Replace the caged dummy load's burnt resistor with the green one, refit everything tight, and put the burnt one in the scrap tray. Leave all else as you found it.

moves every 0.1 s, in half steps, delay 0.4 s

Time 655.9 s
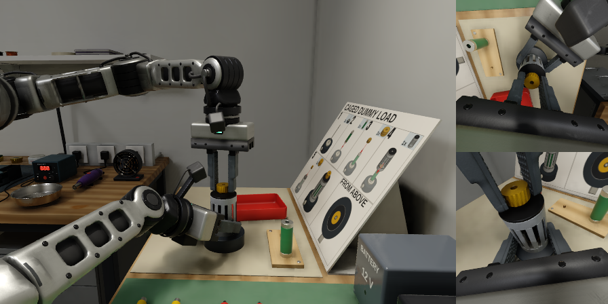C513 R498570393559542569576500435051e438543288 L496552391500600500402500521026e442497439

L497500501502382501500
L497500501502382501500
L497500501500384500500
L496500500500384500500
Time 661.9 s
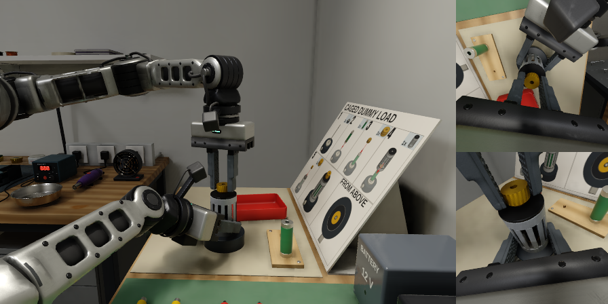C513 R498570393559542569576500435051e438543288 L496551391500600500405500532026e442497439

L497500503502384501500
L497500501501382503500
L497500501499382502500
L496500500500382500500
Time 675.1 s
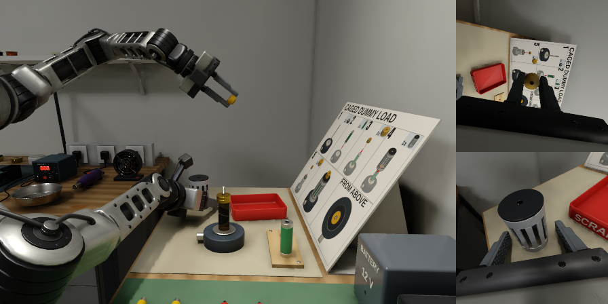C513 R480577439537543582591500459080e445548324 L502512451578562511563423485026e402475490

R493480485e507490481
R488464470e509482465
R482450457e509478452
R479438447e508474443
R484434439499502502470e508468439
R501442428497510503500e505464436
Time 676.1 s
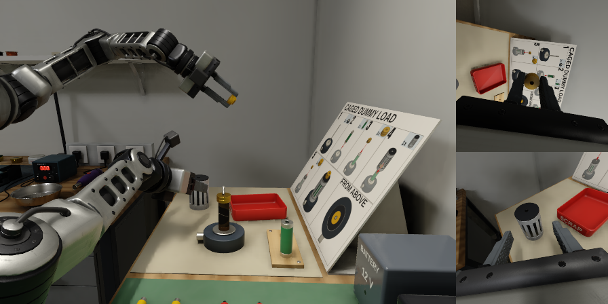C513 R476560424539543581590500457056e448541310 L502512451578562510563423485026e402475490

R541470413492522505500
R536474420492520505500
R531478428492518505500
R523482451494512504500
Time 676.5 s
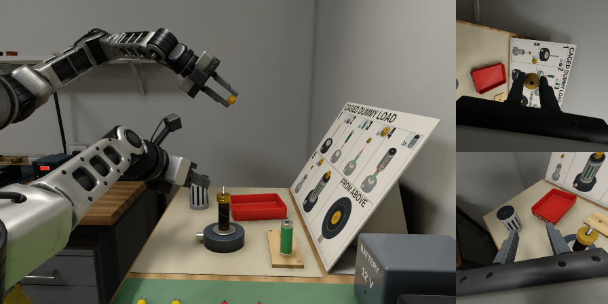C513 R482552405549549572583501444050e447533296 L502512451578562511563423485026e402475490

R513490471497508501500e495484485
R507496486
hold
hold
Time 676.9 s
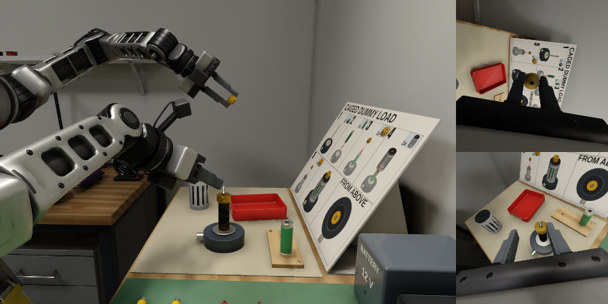C513 R490546388556555562574500433050e444527285 L502512451578562511563423485026e402475490

hold
R504508506
R511518511
R517526517
R519530522
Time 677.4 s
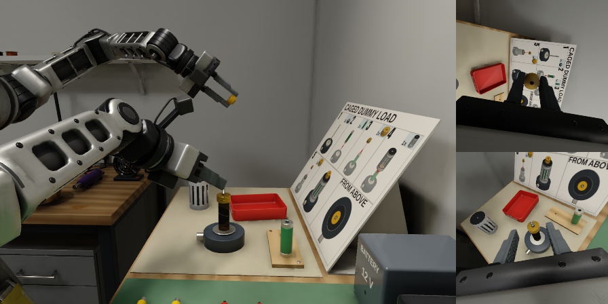C513 R491545386558555560572500431050e443525283 L502512451578562511563423485026e402475490

R518526520
R515522516
R514516514
R510514512
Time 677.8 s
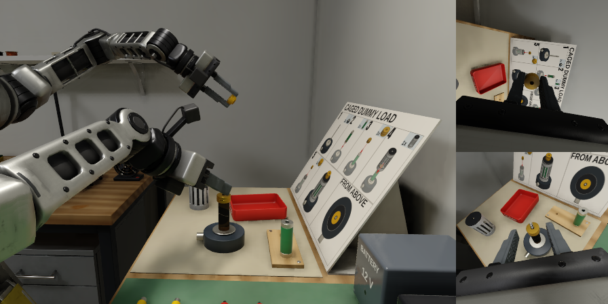C513 R494550388558556560572500431050e444527285 L502512451578562511563423485026e402475490

R505508508
hold
hold
R500500500499500502460
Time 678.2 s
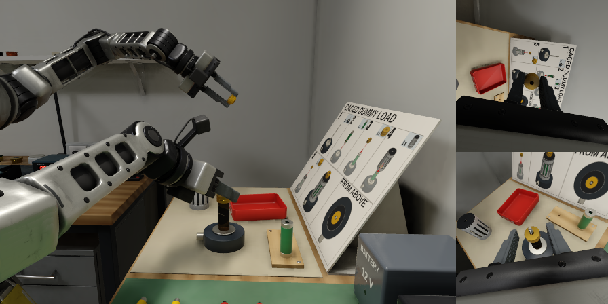C513 R497554392558556560572500431050e445529290 L502512451578562511563423485026e402475490

R500500500499500502460
R500500500500500500460
R498500499500500500490
R498498499500500500490
R500490500500500500490
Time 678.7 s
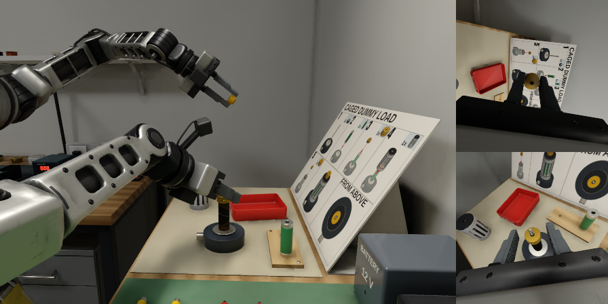C513 R498555393557556560572500431041e446530291 L502512451578562511563423485026e402475490

R500478500
R500464500
R501456498e507470498
R500462500
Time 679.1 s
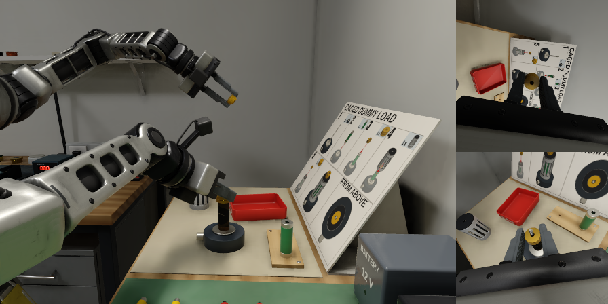C513 R498555393557556560572500431027e446530291 L502512451578562511563423485026e402475490

R500474500
R500486500
hold
hold
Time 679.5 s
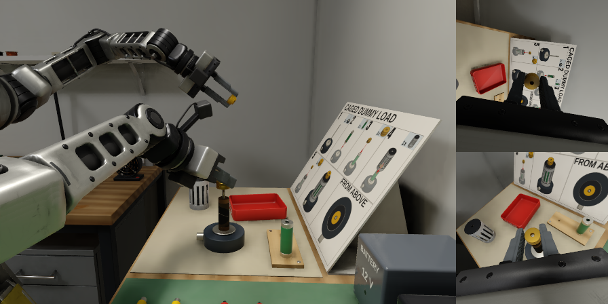C513 R498547393557556560572500431027e447526291 L502512451578562511563423485026e402475490

hold
R490500492
R477502483500498500500
R456508469500496500500
R440516454500496500500
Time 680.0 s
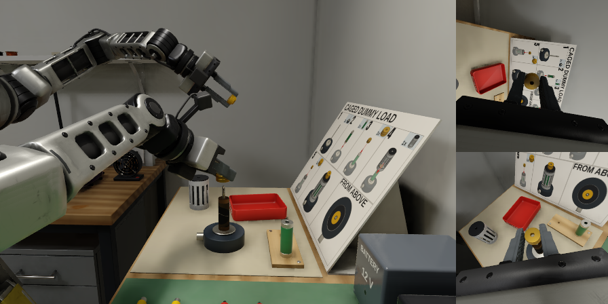C513 R498544393557556560572500431027e447524291 L502512451578562511563423485026e402475490

R432532449500496500500
R432552449500496500500e448516438
R441570457500496500500
R454582468500496500500
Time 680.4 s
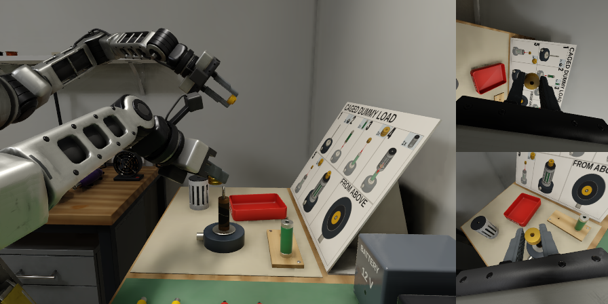C513 R492545389556556561573500432027e445524286 L502512451578562510563423485026e402475490

R475588482
R491584495
R500564500
R500540500
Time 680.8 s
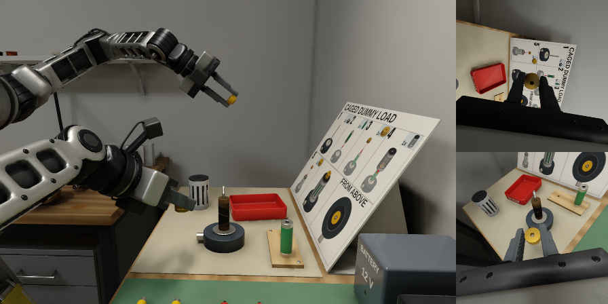C513 R478556378555556562575500434027e434529273 L502512451578562510563423485026e402475490

R500524500
R500516500e502500501
R500510500e504498501
R501506498500500500523
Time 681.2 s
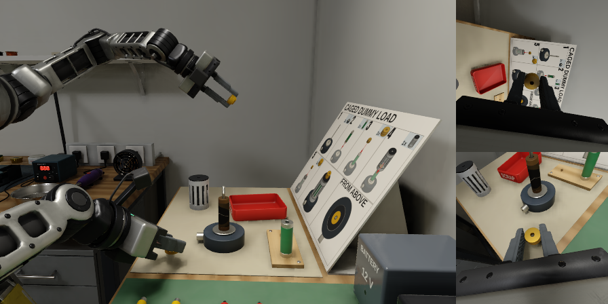C513 R475573376554556563576500435027e428538271 L502512451578562511563423485026e402475490

R500504500
hold
hold
hold
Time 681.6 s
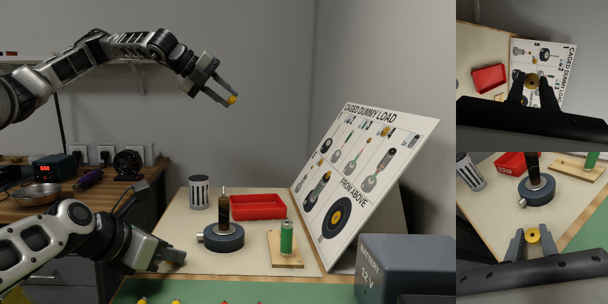C513 R475577376554556563576500435027e427539271 L502512451578562511563423485026e402475490

hold
R497490497
R496480494500500500503
R496464494
R500454496497500501495
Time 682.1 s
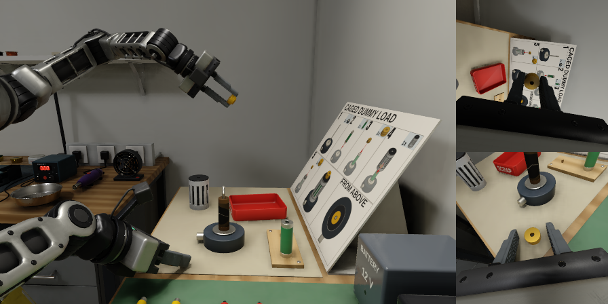C513 R475578376554556563576500435050e427539271 L502512451578562511563423485026e402475490

R516450508497502501500
R537450522497504501500
R549448533497504503500e549472540
R554446537497504503500e552468545
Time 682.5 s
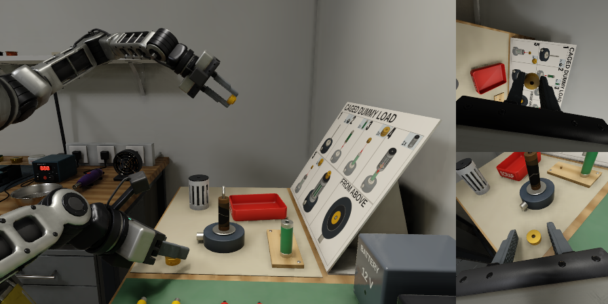C513 R474572375554556563576500435053e427537270 L502512451578562511563423485026e402475490

R551448534497504503500
R543456529497504503500
R530468522
R519480513
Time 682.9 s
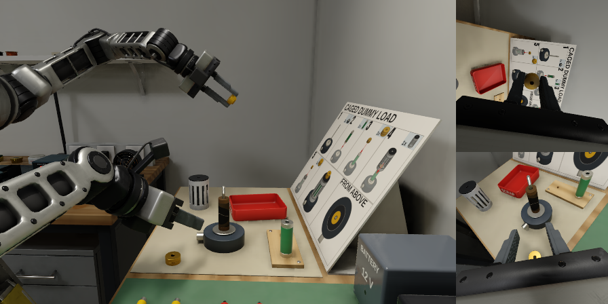C513 R483560380555558560574500433048e435531275 L502512451578562511563423485026e402475490

R509492505
hold
hold
R504510506
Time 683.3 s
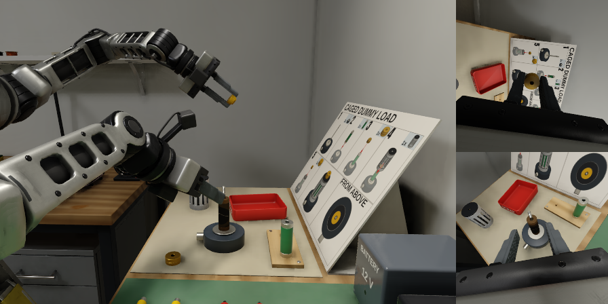C513 R491552386555560558573500431048e443526284 L502512451578562511563423485026e402475490

R512522513
R518534520
R523540524
R521536523
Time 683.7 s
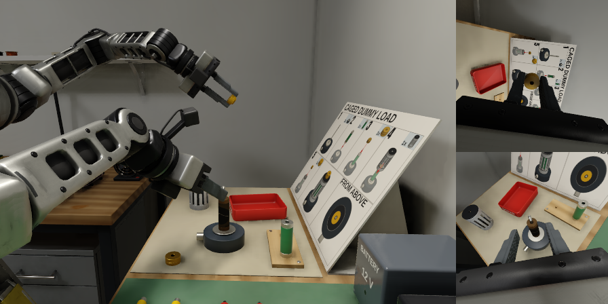C513 R492551386555560558573500431048e443526285 L502512451578562511563423485026e402475490

R516526519
R514520514
R513516511e506502513
R506510507
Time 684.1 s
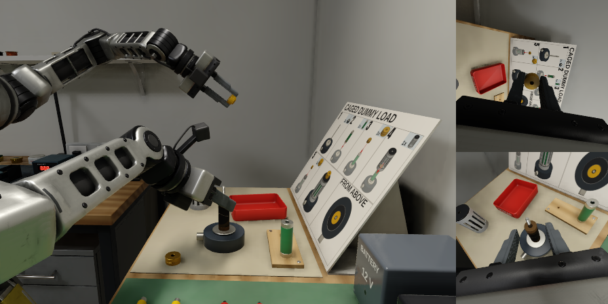C513 R496559391555560558573500431048e445530289 L502512451578562511563423485026e402475490

R501502503
hold
R500500500500500500460
R500500500500500500460
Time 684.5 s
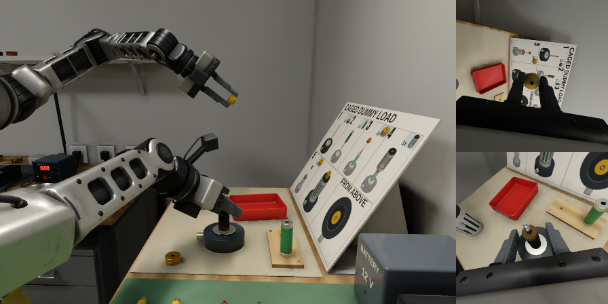C513 R499564394555560558573500431048e446532293 L502512451578562511563423485026e402475490

R500500500500500500463
hold
R500498500
R500490500
R500478500
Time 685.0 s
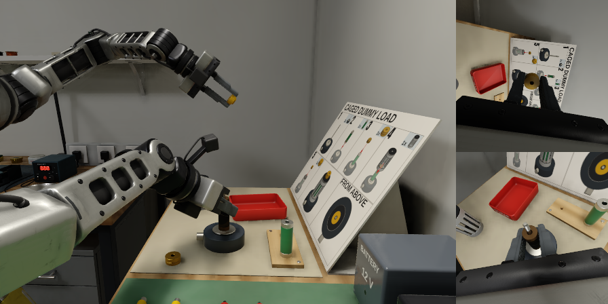C513 R499564394555560558573500431021e446532293 L502512451578562511563423485026e402475490

R500460500
R500446500
R500438500
R501438498
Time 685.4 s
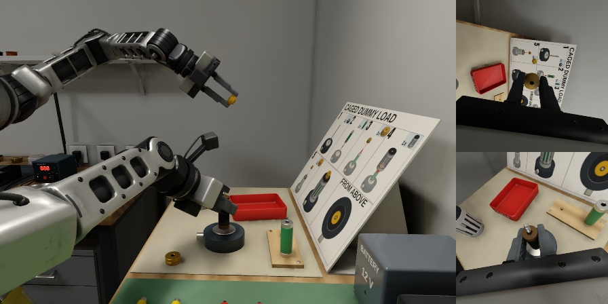C513 R499562394555560558573500431021e446531293 L502512451578562511563423485026e402475490

R500438500e508462501
R500442500
R500456500
R500472500
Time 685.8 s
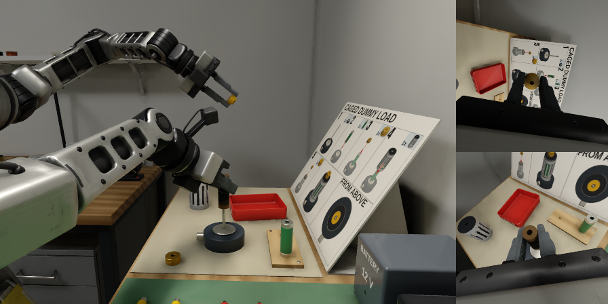C513 R499550394555560558573500431021e448526293 L502512451578562511563423485026e402475490

hold
R499496502
hold
R500500500
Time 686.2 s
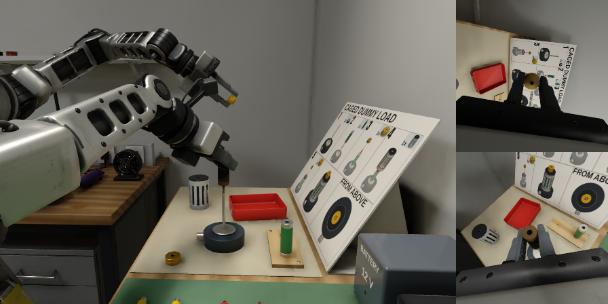C513 R499539394555560558573500431021e449519293 L502512451578562511563423485026e402475490

hold
R505504510
R510508525500498500500
R517514547500496500500
R525518565500494500500
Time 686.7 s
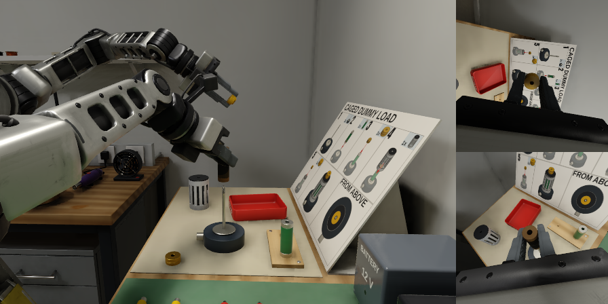C513 R499538394555560558573500431021e450519294 L502512451578562511563423485026e402475490

R530522580500494500500
R533524589500492500500
R534526592500492500500
R534526592501492498500
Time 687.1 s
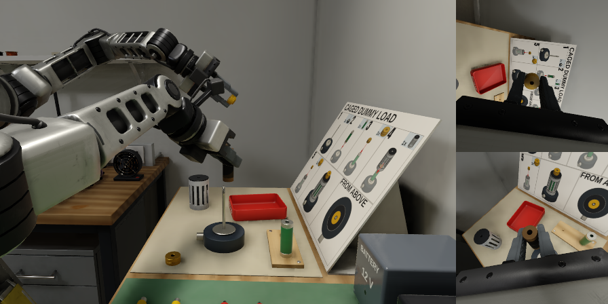C513 R502540402554560559574500433021e451520299 L502512451578562511563423485026e402475490

R532528587501492498500
R529534577500492500500
R521546553
R511554528
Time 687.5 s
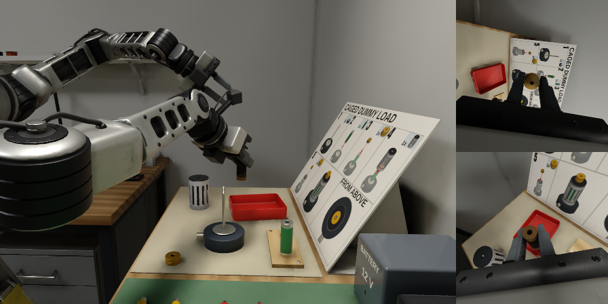C513 R509546421550561562578500438021e455521318 L502512451578562511563423485026e402475490

R505546508503500499500
R501532503
R500516500
hold
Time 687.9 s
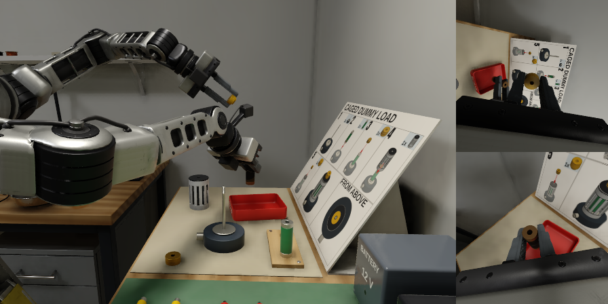C513 R515555435547561564581500441021e453523337 L502512451578562511563423485026e402475490

hold
R501512498
R501526498
R500532500
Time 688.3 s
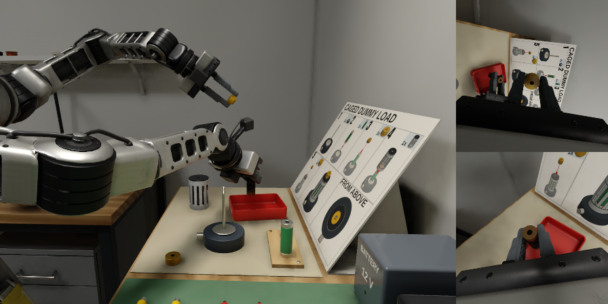C513 R515561436547560565581500441021e452527339 L502512451578562511563423485026e402475490

R500528500
R498522499
R500516500
R500512500
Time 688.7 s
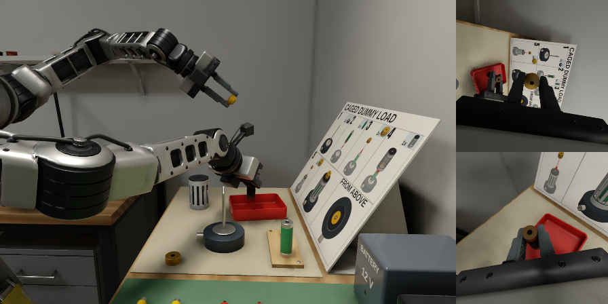C513 R515565436547560565581500441021e452529339 L502512451578562511563423485026e402475490

R499508502500500500527
R500504500
hold
hold
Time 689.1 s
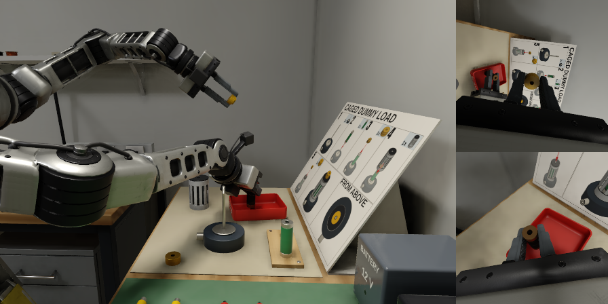C513 R515569436547560565581500441021e451531339 L502512451578562511563423485026e402475490

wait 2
R496490494
R490478488
R483460477e515478459
R478442468e516472446
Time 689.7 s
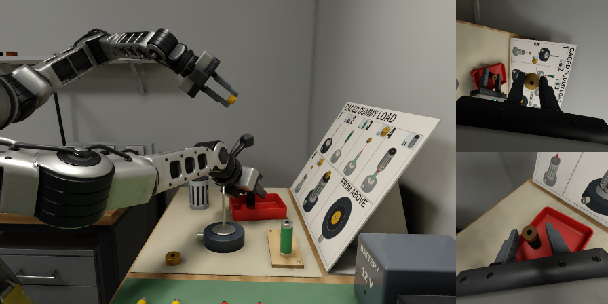C513 R515570436547560565581500441048e450532340 L502512451578562511563423485026e402475490

R473430458
R472428449
R483444436500504500500
R496462424500510500500
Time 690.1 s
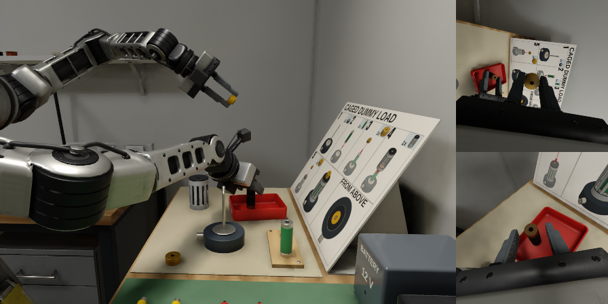C513 R513565433547560565581500441048e452529334 L502512451578562510563423485026e402475490

R511488414500514500500
R522506406503518499500
R526516403503518499500
R526516403503518499500e480504428
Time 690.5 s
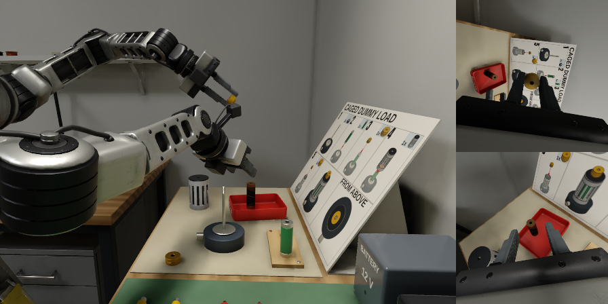C513 R508551422548560564580500440048e454524320 L502512451578562510563423485026e402475490

R526516403503520499500
R527516405501518498500
R524516413501516498500
R520514424501516498500
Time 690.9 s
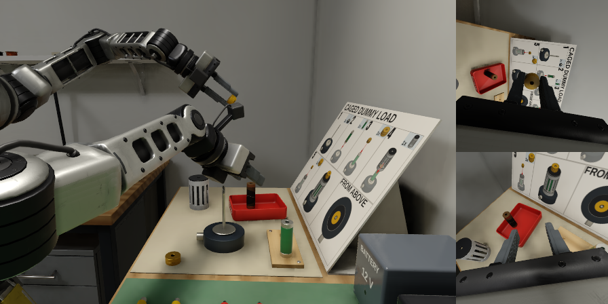C513 R511551401557558558572500430048e452526304 L502512451578562510563423485026e402475490

R515508444501512498500
R511506466
R506504485500502500500
hold
